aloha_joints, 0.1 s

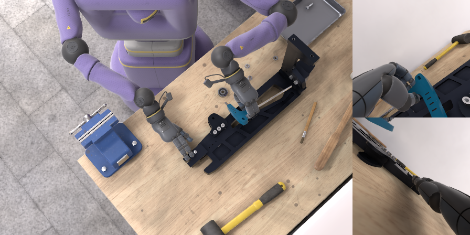R joints 92 -8 -93 55 -141 33 -126, 671 169 -13, 33 25 -91, 73 54 41, 26, tips 51 88 63, 26 130 84, 7 130 84. L joints 86 62 -64 115 29 -98 84, 593 400 103, 33 19 -92, -67 -65 -37, 11, tips 17 -25 105, 26 -51 106, 7 -51 106. Torso joints 241. Camera 1175 323 1672, -33 -9 -94, -4 100 -8
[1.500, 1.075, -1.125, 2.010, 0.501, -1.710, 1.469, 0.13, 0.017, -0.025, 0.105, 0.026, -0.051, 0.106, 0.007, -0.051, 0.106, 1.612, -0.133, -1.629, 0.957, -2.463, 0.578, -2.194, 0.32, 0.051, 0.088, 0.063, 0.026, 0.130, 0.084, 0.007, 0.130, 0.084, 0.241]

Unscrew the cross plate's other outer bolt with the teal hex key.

[1.552, 1.057, -1.022, 1.841, 0.890, -1.707, 1.256, 0.00, 0.021, -0.062, 0.086, 0.026, -0.027, 0.091, 0.007, -0.036, 0.098, 1.614, -0.150, -1.649, 0.922, -2.373, 0.598, -2.253, 0.14, 0.051, 0.089, 0.063, 0.021, 0.117, 0.098, 0.001, 0.117, 0.097, 0.240]
